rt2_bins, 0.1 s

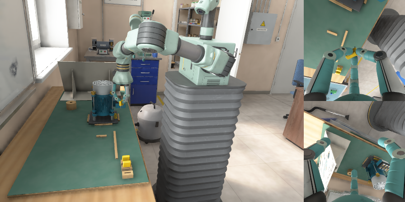R 332 -412 315, 0 0 -100, 9 100 0, 118, tips 0 -67 147, 58 33 147, -58 33 147. L 453 63 192, 0 1 -100, -61 -79 -1, 10, tips 0 12 146, 12 -6 146, -12 -7 146. Base. Camera 540 1053 576, -22 -91 -36, -98 21 6

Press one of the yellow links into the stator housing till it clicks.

0 128 128 128 128 128 128 42 128 128 128 128 128 128 128 128 128 127 109 131 128 128 98 255 128 128 128 128 128 128 128 128 128 128 128 128
